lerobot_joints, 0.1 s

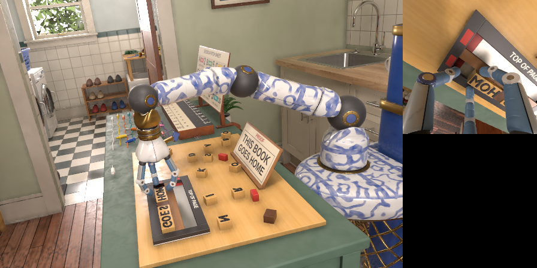R joints 19 66 69 52 -59 91 -70, 643 46 43, 0 -3 -100, -14 99 -3, 43, tips 0 -29 147, 26 15 146, -26 15 147. Torso joints 414. Base. Camera 645 862 480, -16 -92 -35, -97 21 -11
{"j1.pos": 19.4, "j2.pos": 65.8, "j3.pos": 68.8, "j4.pos": 52.2, "j5.pos": -59.4, "j6.pos": 91.2, "j7.pos": -70.2, "grip.pos": 30, "thumb_x.pos": 0.0, "thumb_y.pos": -29.2, "thumb_z.pos": 146.8, "index_x.pos": 25.6, "index_y.pos": 14.8, "index_z.pos": 146.5, "middle_x.pos": -25.7, "middle_y.pos": 14.6, "middle_z.pos": 146.5, "t1.pos": 413.6, "forward.pos": 0.0, "left.pos": 0.0, "turn_left.pos": 0.0}

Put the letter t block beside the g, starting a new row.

{"j1.pos": 19.0, "j2.pos": 65.5, "j3.pos": 68.8, "j4.pos": 51.5, "j5.pos": -59.2, "j6.pos": 91.8, "j7.pos": -70.5, "grip.pos": 30, "thumb_x.pos": 0.0, "thumb_y.pos": -29.4, "thumb_z.pos": 146.5, "index_x.pos": 25.5, "index_y.pos": 14.9, "index_z.pos": 146.4, "middle_x.pos": -25.5, "middle_y.pos": 14.2, "middle_z.pos": 146.5, "t1.pos": 413.6, "forward.pos": -0.1, "left.pos": -0.1, "turn_left.pos": 0.0}
